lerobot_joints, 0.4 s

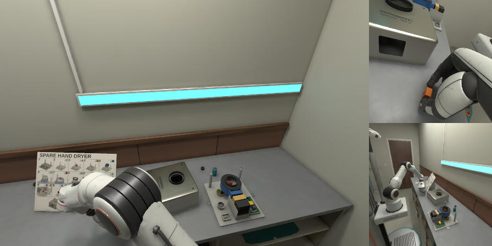R joints -46 42 86 -56 103 136, 503 285 32, 17 -10 -98, -34 -94 4, 17, tips 21 40 176, 22 94 178, 9 63 101, -14 58 89, -31 56 81. Torso joints 541. Base. Camera 30 137 776, 86 -21 -47, -24 -97 0
{"j1.pos": -46.0, "j2.pos": 42.4, "j3.pos": 86.3, "j4.pos": -55.7, "j5.pos": 103.4, "j6.pos": 136.4, "grip.pos": 12, "thumb_x.pos": 21.3, "thumb_y.pos": 40.1, "thumb_z.pos": 176.5, "index_x.pos": 22.0, "index_y.pos": 93.8, "index_z.pos": 178.5, "middle_x.pos": 8.7, "middle_y.pos": 62.6, "middle_z.pos": 101.1, "ring_x.pos": -14.0, "ring_y.pos": 58.1, "ring_z.pos": 89.3, "little_x.pos": -30.5, "little_y.pos": 56.1, "little_z.pos": 80.5, "t1.pos": 540.9, "forward.pos": 0.0, "left.pos": 0.0, "turn_left.pos": 0.0}

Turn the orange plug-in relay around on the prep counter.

{"j1.pos": -46.1, "j2.pos": 41.6, "j3.pos": 86.4, "j4.pos": -56.0, "j5.pos": 104.2, "j6.pos": 135.7, "grip.pos": 16, "thumb_x.pos": 21.3, "thumb_y.pos": 36.1, "thumb_z.pos": 176.5, "index_x.pos": 21.0, "index_y.pos": 96.7, "index_z.pos": 177.5, "middle_x.pos": 8.8, "middle_y.pos": 62.4, "middle_z.pos": 104.6, "ring_x.pos": -14.0, "ring_y.pos": 57.1, "ring_z.pos": 93.7, "little_x.pos": -29.9, "little_y.pos": 56.0, "little_z.pos": 84.1, "t1.pos": 541.0, "forward.pos": 0.2, "left.pos": 0.0, "turn_left.pos": 0.0}
